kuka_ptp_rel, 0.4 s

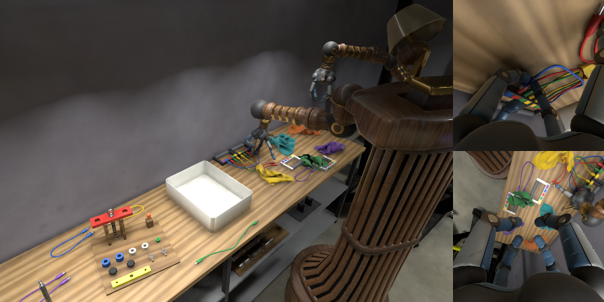R joints 20 106 -78 106 109 -97 82, 547 64 486, 1 0 -100, 99 14 1, 44, tips 0 -32 178, 31 0 179, 0 31 178, -32 0 179. L joints 36 81 -115 72 82 -81 78, 729 350 28, -17 29 -94, -80 -60 -4, 163, tips 0 148 155, 10 2 175, 0 -34 132, -18 0 181. Torso joints 397. Base. Camera -900 1091 1170, 80 -26 -54, -28 -96 5

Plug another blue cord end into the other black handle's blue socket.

R: GRIP(43.6)
L: PTP_REL {A1 -2.95, A2 -1.20, A3 0.18, A4 -5.84, A5 0.65, A6 -1.14, A7 -5.11}
L: GRIP(162.6)
